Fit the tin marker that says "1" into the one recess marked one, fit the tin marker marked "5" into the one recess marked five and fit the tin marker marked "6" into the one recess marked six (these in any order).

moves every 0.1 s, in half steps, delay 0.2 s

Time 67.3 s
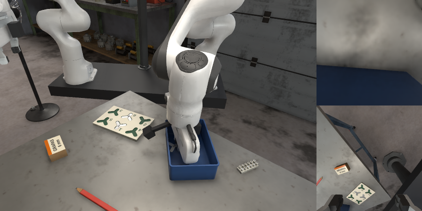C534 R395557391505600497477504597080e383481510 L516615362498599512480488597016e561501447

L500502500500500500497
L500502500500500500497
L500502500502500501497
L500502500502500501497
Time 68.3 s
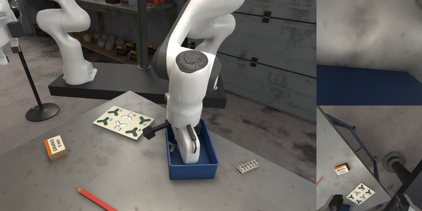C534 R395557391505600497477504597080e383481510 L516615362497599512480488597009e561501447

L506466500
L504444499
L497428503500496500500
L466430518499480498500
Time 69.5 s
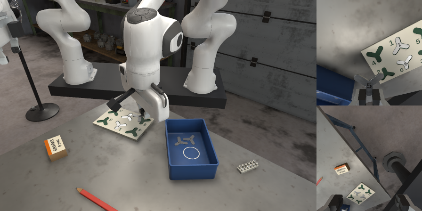C534 R395557391505600497477504597080e383481510 L484597379498600506438494578009e549492460

L409522547496470499500e472514489
L417522542496470499500
L428522537498472499500
L441524530498474499500
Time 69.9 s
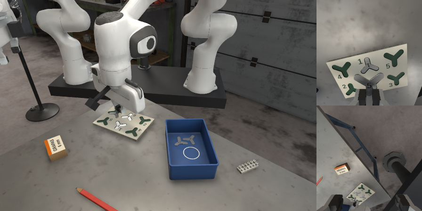C534 R395557391505600497477504597080e382481510 L465602388499600503421497561009e542494459

L455524521496476501500
L479516511498484501500
hold
L500500500
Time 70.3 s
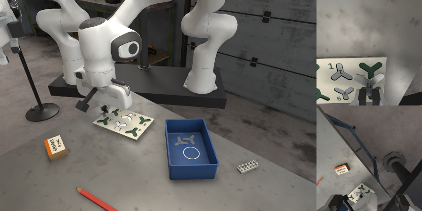C534 R394557391505600497477504597080e383481510 L455607394499600501411498546009e537497457

hold
hold
hold
hold
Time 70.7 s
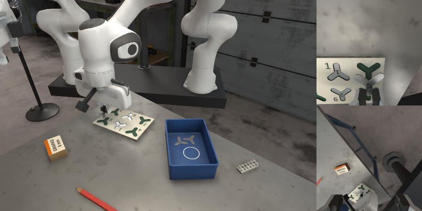C534 R394557391505600497477504597080e382481510 L455607394498600501411498546009e537497457

L501500498
hold
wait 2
L499518502493500502500
L501534504491500504500
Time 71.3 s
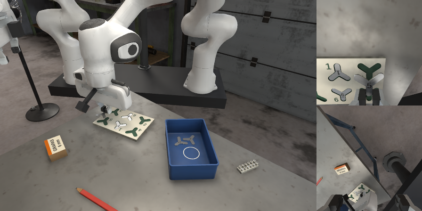C534 R395557391505600497477504597080e382481510 L455607393498600501411498546009e537497457

L501532504493500502500
L500518500
L499510502
L500504500
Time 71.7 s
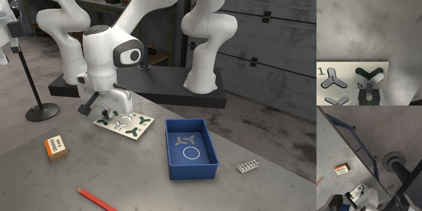C534 R395557391505600497477504597080e383481510 L455612394496600496411499546009e536498456

hold
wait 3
L500502500
L500504500
L500504500
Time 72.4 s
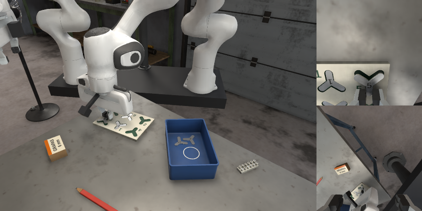C534 R394557391505600497477504597080e382481510 L455613394496600496411499546009e536498456

L500504500
hold
L500502500500500500508
hold
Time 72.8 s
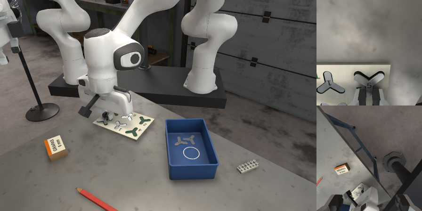C534 R395557391505600497477504597080e382481510 L455614394496600496411499546009e535499455

hold
hold
hold
hold
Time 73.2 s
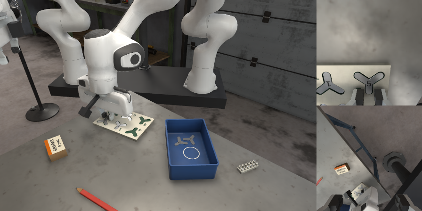C534 R394557391505600497477504597080e382481510 L455614394496600496411499546017e535499455

L500490500
L500478500
L500462500
L500456500
L500468500
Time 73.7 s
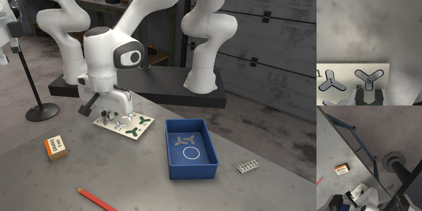C534 R395557391505600497477504597080e382481510 L455611394496600496411498546017e536497458

hold
hold
hold
hold
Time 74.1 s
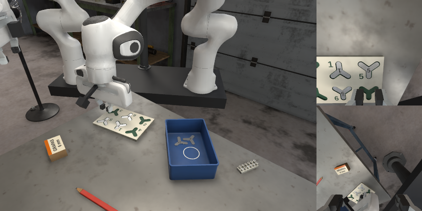C534 R394557391505600497477504597080e382481510 L455605394496600496411499546017e537495459

hold
hold
L498500499
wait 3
L506474508492500508500
L514448516484500514540
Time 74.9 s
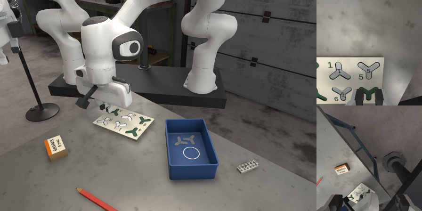C534 R395557391505600497477504597080e382481510 L455605394496600496411499546017e537495459

L525430525480500520540
L529432532480500522540
L534432536477500523540
L534436538476500523540
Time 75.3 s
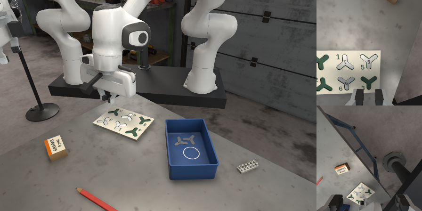C534 R394557391505600497478504597080e382481510 L459594398484598484412493546017e543486476

L533444531478500519538
L530452528481500518500
L525460525481500518500
L520468520481498516500
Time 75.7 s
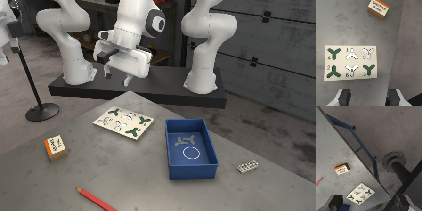C534 R394557391505600497477504597080e383481510 L466580405468589468414487549057e547481498

L510482511489498510500
hold
hold
hold
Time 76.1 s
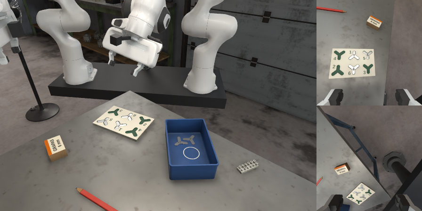C534 R395557391505600497477504597080e382481510 L469575409460582459415483550080e550480504

L500500500
hold
hold
hold
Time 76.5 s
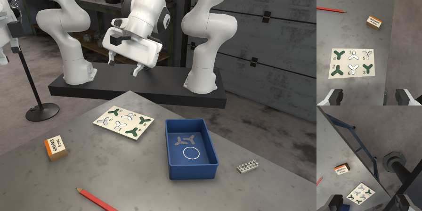C534 R395557391505600497477504597080e382481510 L469575409460582459415483549080e550480504

hold
hold
hold
hold
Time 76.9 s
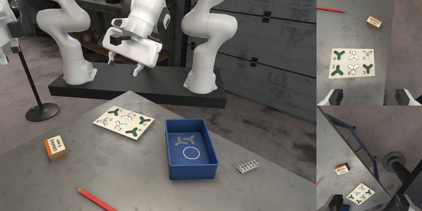C534 R394557391505600497477504597080e382481510 L469575409460582459415483549080e550480504

hold
hold
hold
hold
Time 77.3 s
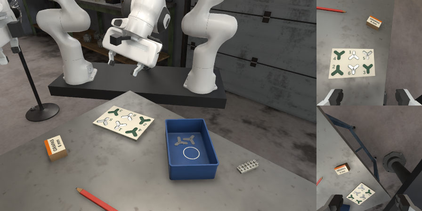C534 R394557391505600497477504597080e382481510 L469575409460582459415483549080e550480504

done
